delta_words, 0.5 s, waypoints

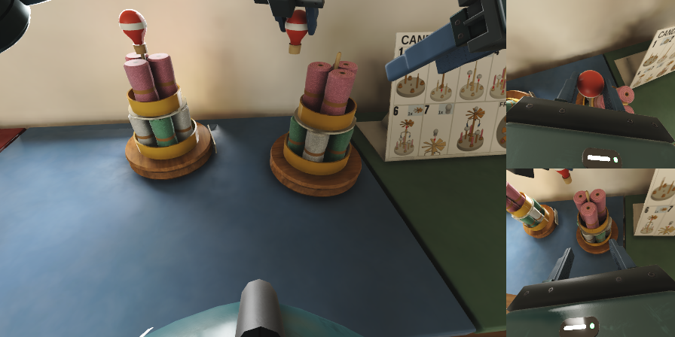R 196 90 270, -24 70 67, 95 1 32, 66. L 82 91 488, 31 71 63, 90 0 -44, 44. Base. Head 1 43. Camera 393, 0 68 73, 100 0 0

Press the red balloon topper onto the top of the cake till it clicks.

R right 0 L right 67 up 32 near 52 cw 14 close 9 B500500500
